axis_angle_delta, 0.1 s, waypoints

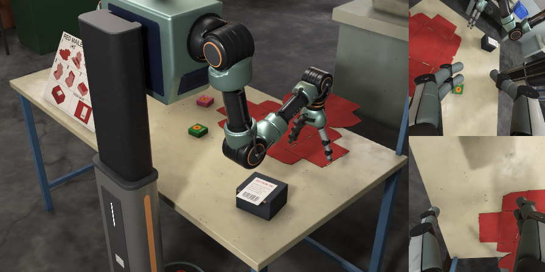R 434 -240 123, 0 0 -100, 0 100 0, 126, tips 0 -75 146, 12 74 147, -12 74 147. L 413 261 333, -17 -81 -57, -86 -16 48, 45, tips 0 31 146, 12 -31 147, -12 -30 146. Base. Camera -733 -1108 1048, 55 65 -52, 76 -65 -3

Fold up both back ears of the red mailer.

right position: -0.1 0.2 0.1; rotation: -0.69 -0.72 0.01 0.2
left position: -0.1 0.2 0.0; rotation: -0.95 -0.29 0.10 0.2; gripper: 4.5; thumb: 0.0 0.0 0.0; index: 0.0 0.0 0.0; middle: 0.0 0.0 0.1
base: 1.4 -2.8 0.5
